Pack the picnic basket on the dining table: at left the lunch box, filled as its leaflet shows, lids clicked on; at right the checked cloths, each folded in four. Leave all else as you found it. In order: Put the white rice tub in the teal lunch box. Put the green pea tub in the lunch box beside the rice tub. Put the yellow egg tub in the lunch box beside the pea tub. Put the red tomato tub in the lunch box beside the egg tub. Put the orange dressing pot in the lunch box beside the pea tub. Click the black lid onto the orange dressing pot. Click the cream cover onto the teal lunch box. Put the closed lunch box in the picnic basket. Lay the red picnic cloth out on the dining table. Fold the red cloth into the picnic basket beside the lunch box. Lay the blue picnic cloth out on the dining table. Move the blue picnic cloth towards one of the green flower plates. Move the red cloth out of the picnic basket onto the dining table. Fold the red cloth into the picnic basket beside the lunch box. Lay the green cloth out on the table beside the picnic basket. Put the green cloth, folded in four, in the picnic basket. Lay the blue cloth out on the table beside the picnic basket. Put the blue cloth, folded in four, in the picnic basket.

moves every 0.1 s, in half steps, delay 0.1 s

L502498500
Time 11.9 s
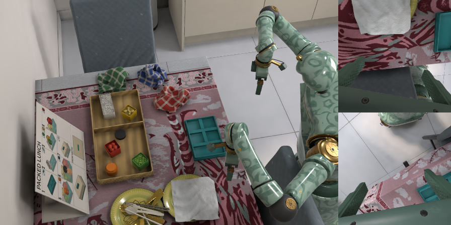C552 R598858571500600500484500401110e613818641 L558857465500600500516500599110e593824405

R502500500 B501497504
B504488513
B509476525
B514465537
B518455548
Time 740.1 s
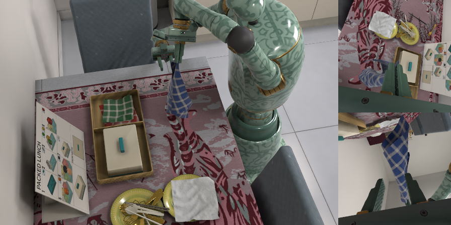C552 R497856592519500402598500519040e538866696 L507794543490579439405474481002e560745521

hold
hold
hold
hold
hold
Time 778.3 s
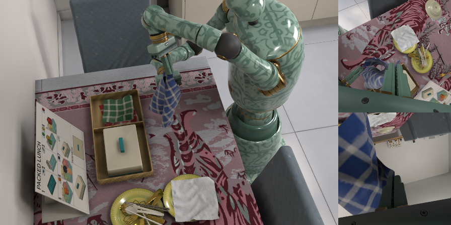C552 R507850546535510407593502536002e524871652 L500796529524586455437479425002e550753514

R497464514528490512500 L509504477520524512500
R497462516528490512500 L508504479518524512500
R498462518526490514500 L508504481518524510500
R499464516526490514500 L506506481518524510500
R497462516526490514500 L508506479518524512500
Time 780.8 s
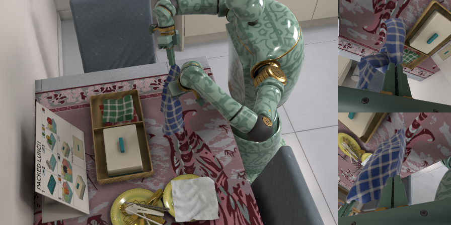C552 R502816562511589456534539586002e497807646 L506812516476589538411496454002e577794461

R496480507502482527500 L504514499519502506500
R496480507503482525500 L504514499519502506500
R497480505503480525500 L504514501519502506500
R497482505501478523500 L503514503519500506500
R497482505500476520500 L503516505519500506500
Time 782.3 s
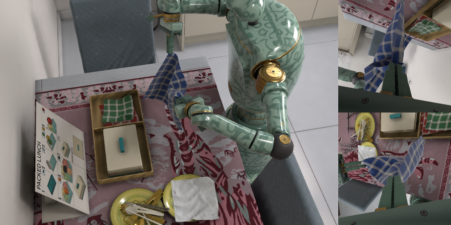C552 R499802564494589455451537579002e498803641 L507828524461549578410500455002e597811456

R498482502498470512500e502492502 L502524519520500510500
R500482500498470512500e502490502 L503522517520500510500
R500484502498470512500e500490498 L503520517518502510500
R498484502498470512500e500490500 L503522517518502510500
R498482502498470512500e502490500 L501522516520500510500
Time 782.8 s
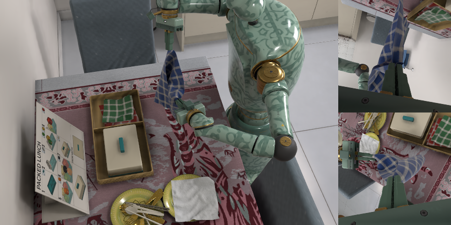C552 R498798564498588453427531561002e498800641 L507835528458530586410500456002e599814456

R500484502498474512500 L503518515519500508500
R502488502500480510500 L503516513515500507500
R500492500501484506500e502490502 L500512508509500506500
R500494500499488504500e501488506 L499508506507500504500
R500496502 L501504504
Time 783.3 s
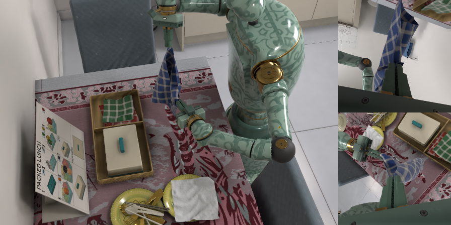C552 R497795564500588452414525545002e499798641 L507839532456515589410500456002e598816456

hold
hold
hold
hold
hold
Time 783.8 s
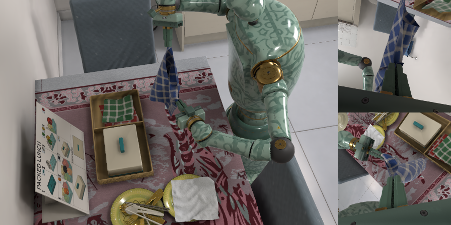C552 R497795564500588452413524544002e499798641 L507840532456514589410500456002e598816456

hold
hold
hold
hold
hold
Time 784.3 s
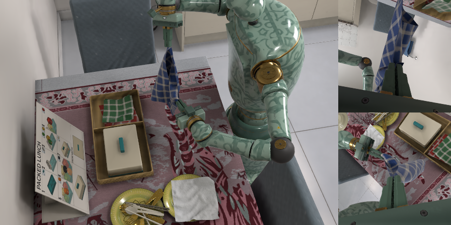C552 R497795565500588452413524544002e499798641 L507839532456514589410500456002e598816456

hold
hold
hold
hold
hold
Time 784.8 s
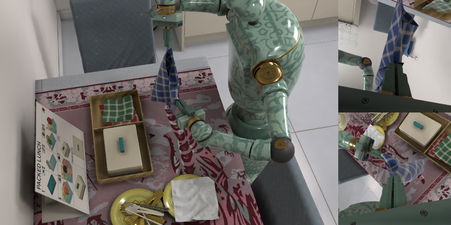C552 R497795565500588452413524544002e499798641 L507839532456514589410500456002e598816456

hold
hold
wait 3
L503500497500500500526
L506502493500500502527
R502498500 L509502486
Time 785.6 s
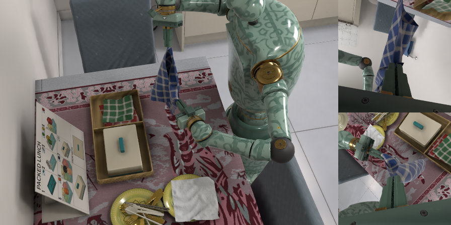C552 R497795565500588452413524544002e499798641 L508840531456514589410500456026e598816456

L513504478
L514508470
L517512467
L514520474502500500500
L509532486
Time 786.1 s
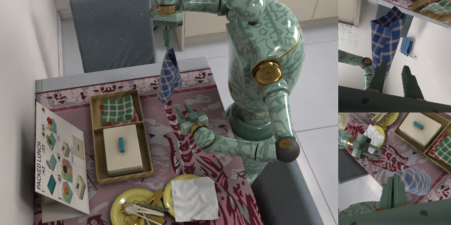C552 R497794564500588452413524544002e499798641 L511842524456514589410499456029e603815457

L505544495503500503500
L502548502505500503500
L499542504
L499530504504500501500
L502516502
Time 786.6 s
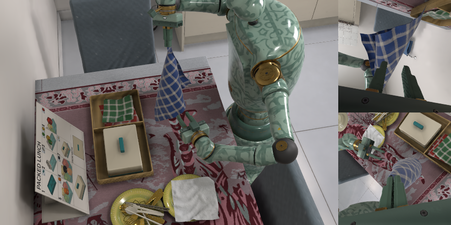C552 R497795564500588452413524544002e499798641 L512853524456510589410500456029e600818457

hold
hold
hold
hold
hold
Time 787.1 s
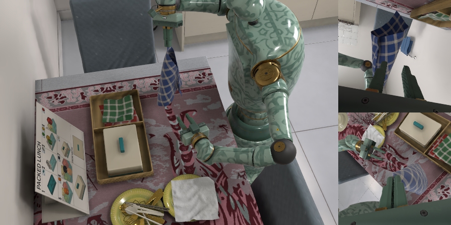C552 R497794564500588452413524544002e499798641 L512855524456509589410500456029e600819457

L500498502
hold
L500498500
hold
hold
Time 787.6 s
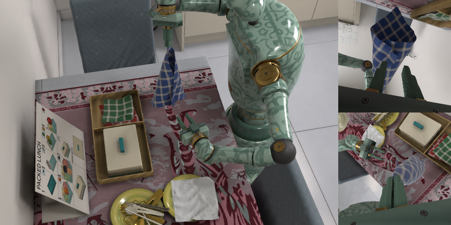C552 R497795564500588452413524544002e499798641 L512854524456509589410500456029e600819457

hold
hold
hold
hold
hold
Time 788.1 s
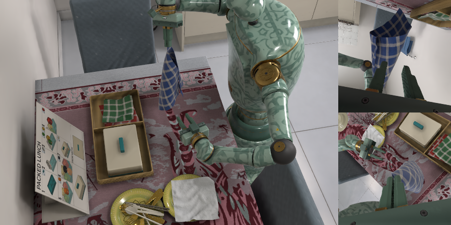C552 R497794564500588452413524544002e499798641 L512854524456509589410500456029e600819457

hold
hold
hold
hold
hold
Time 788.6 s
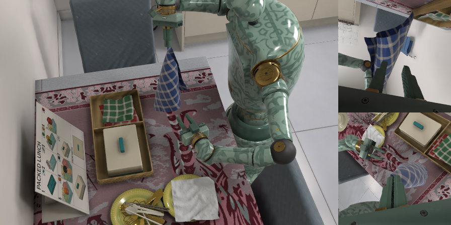C552 R497794564500588452413524544002e499798641 L512854524456509589410500455029e600819457

hold
hold
hold
hold
hold
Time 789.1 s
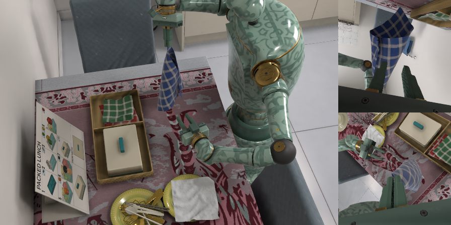C552 R497794564500588452413524544002e499798641 L512854524456509589410500456029e600819457

hold
hold
hold
hold
hold
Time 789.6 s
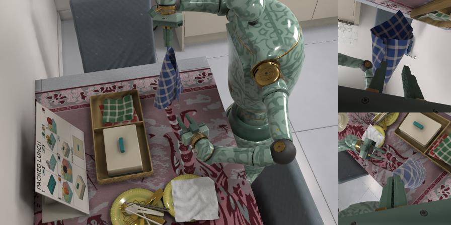C552 R497794564500588452413524544002e499798641 L512854524456509589410500456029e600819457

hold
hold
hold
hold
hold
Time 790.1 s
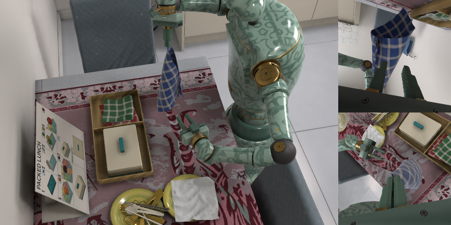C552 R497794564500588452413524544002e499798641 L512854524456509589410500456029e600819457

hold
hold
hold
hold
hold
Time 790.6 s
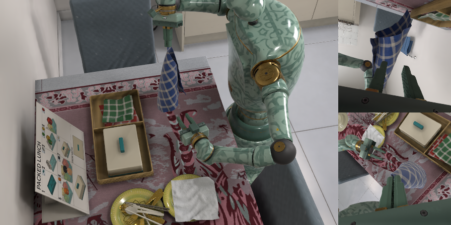C552 R497794564500588452413524544002e499798641 L512854524456509589410500456029e600819457

hold
hold
hold
hold
hold
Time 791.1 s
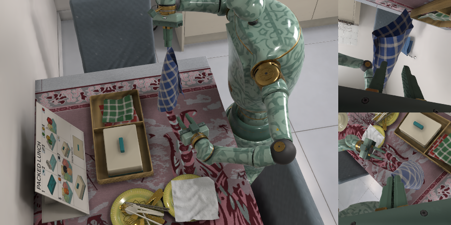C552 R497794564500588452413524544002e499798641 L512854524456509589410500456029e600819457

hold
hold
hold
hold
hold
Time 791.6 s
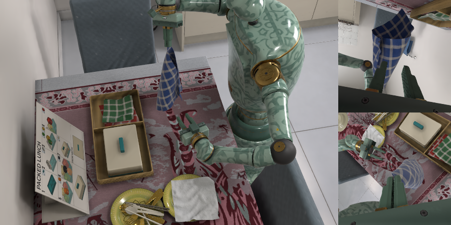C552 R497794564500588452413524544002e499798641 L512854524456509589410500456029e600819457

hold
hold
hold
hold
hold
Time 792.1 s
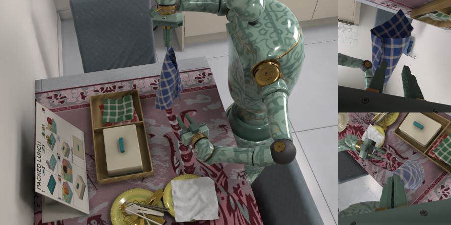C552 R497794564500588452413524544002e499798641 L512854524456509589410500456029e600819457

hold
hold
hold
hold
hold
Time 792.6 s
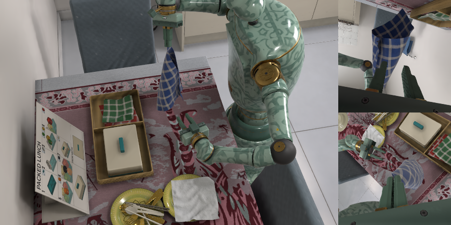C552 R497794564500588452413524544002e499798641 L512854524456509589410500456029e600819457

hold
hold
hold
hold
hold
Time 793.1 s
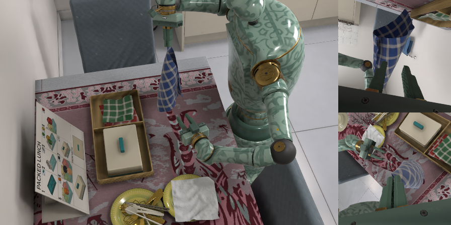C552 R497794564500588452413524544002e499798641 L512854524456509589410500456029e600819457

hold
hold
hold
hold
hold
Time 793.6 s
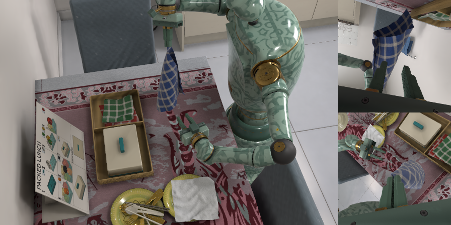C552 R497794564500588452413524544002e499798641 L512854524456509589410500456029e600819457

hold
hold
hold
hold
hold
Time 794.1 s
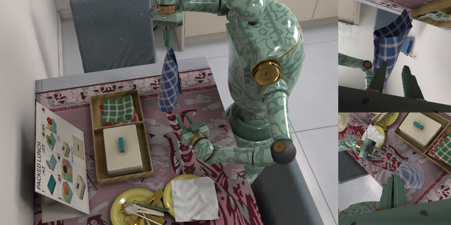C552 R497794564500588452413524544002e499798641 L512854524456509589410500456029e600819457

hold
hold
hold
hold
hold
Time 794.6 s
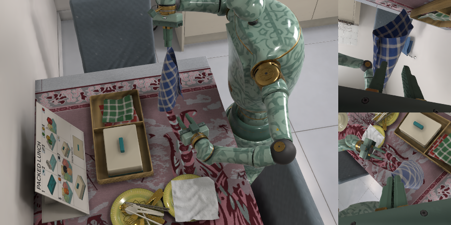C552 R497794564500588452413524544002e499798641 L512854524456509589410500456029e600819457

hold
hold
hold
hold
hold
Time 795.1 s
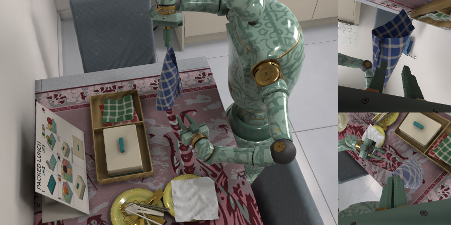C552 R497794564500588452413524544002e499798641 L512854524456509589410500456029e600819457

hold
hold
hold
hold
hold
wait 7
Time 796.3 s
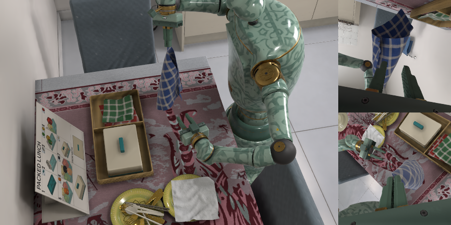C552 R497794564500588452413524544002e499798641 L512854524456509589410500456029e600819457

hold
hold
hold
hold
hold
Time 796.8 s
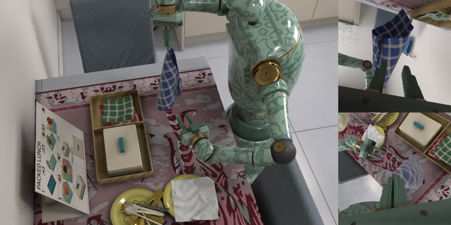C552 R497794564500588452413524544002e499798641 L512854524456509589410500456029e600819457

hold
hold
hold
hold
hold
